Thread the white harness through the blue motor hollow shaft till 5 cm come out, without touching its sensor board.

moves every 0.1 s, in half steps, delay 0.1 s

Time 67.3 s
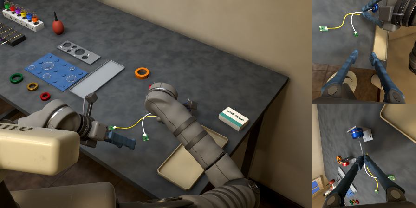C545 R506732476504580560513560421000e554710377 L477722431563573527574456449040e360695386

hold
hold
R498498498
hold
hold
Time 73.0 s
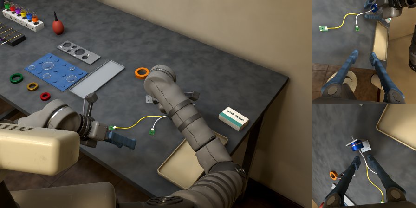C545 R514736478518591537501538407024e546706386 L477722431562573527574456449040e360695386

R482520500458528496500
R482520500464526497500
R483518503472520498500
R487512502482512498500
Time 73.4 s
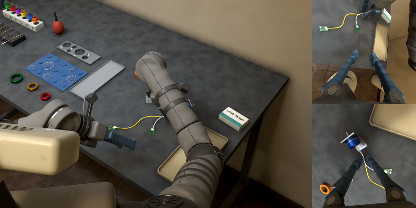C545 R511740478524596511486515402013e530699399 L477722431562573527574456449040e360695386

hold
hold
R500502500500500500486
R500502500
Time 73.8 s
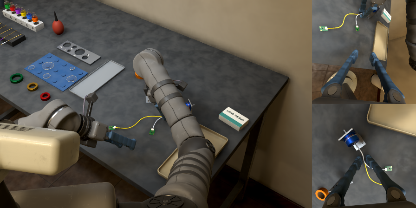C545 R510741479525597506483511402008e527697401 L477722431563573527574456449040e360695386

hold
hold
hold
hold
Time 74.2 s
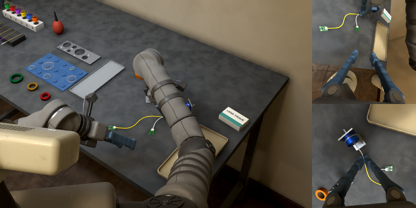C545 R510741479525597506483511402000e527698400 L477722431563573527574456449040e360695386

R504494503503500507500
R507486505506498513500
R511480506508494520500
R509476506507490524500
R511476504509484528500
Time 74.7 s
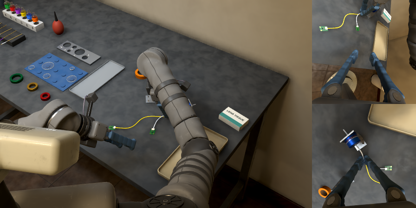C545 R510739479519598509484512402000e530698399 L477722431563573527574456449040e360695386

R512476502509480528500
R517480497511474527500
R517482495514468521500e544524464
R519486496518464514500
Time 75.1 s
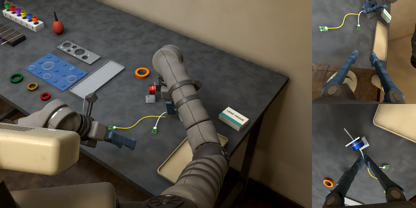C545 R513735480501599516494516401000e539700395 L477722431563573527574456449040e360695386

R519488496521462508500
R521492496524460503500
R519494496524462501500
R517496497518472500500
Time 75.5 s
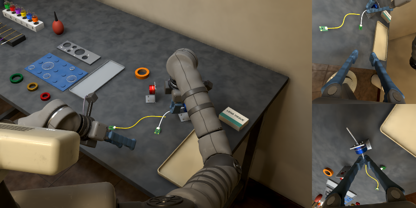C545 R516734479492596526513527405000e546704388 L477722431563573527574456449040e360695386

hold
R504498501
hold
hold
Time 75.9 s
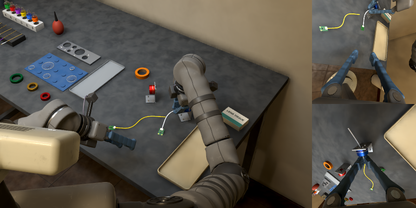C545 R517733479489594531522533408000e548706386 L477722431563573527574456449040e360695386

hold
hold
hold
hold
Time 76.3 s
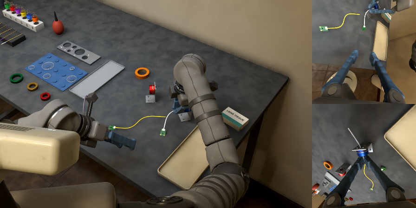C545 R517733479489594531522533408000e548706386 L477722431563573527574456449040e360695386

hold
hold
hold
hold
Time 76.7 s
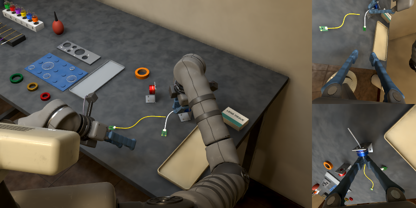C545 R518733479489594531522533408000e548706386 L477722431563573527574456449040e360695386

hold
hold
hold
hold
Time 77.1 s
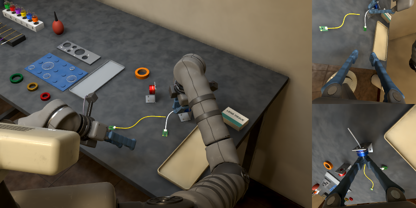C545 R517733479489594531522533408000e548706386 L477722431563573527574456449040e360695386

hold
hold
R500500500502500500518
hold
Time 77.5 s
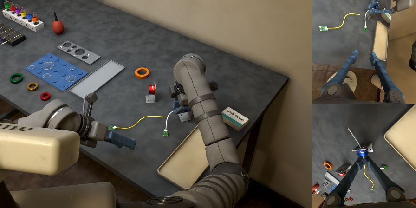C545 R517733479489594531522533408000e548706386 L477722431563573527574456449040e360695386

hold
hold
hold
hold
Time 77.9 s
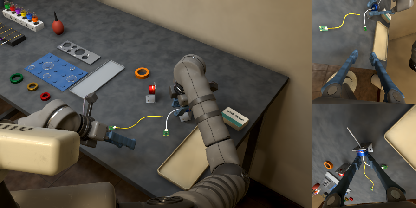C545 R517733479489594532522534408018e548706385 L477722431563573527574456449040e360695386

R500494498500500498500
R497480495502500498500
R498458489509502496522
R502434482520506492500
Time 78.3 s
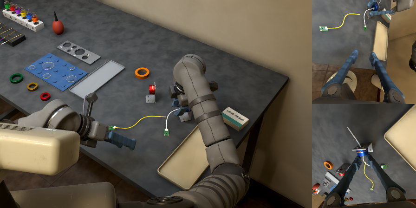C545 R517732478490594533522534409018e549705385 L477722431563573527574456449040e360695386

R509420473531508488500e535508468
R519416465540510485500e542514453
R528422461540508485500e545516448
R532434463535508487500
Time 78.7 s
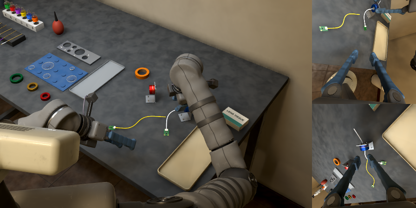C545 R519719474498587549521548415040e555707379 L477722431563573527574456449040e360695386

R529450469527506489500
R518470481518504493500
hold
hold
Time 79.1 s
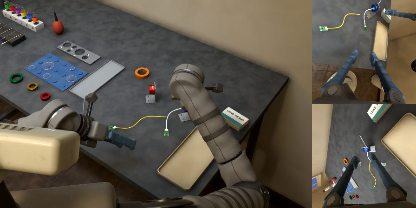C545 R523712470504579561521559422040e559708374 L477722431563573527574456449040e360695386

hold
hold
hold
hold
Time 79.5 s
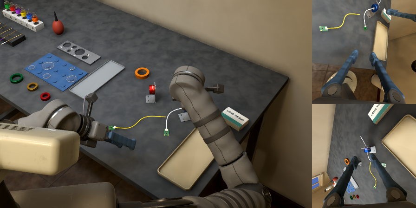C545 R523711469505579562521560423040e560708373 L477722431563573527574456449040e360695386

hold
hold
hold
hold
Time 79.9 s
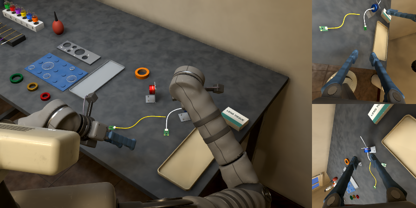C545 R523711469505579562521559423040e560708373 L477722431563573527574456449040e360695386

done
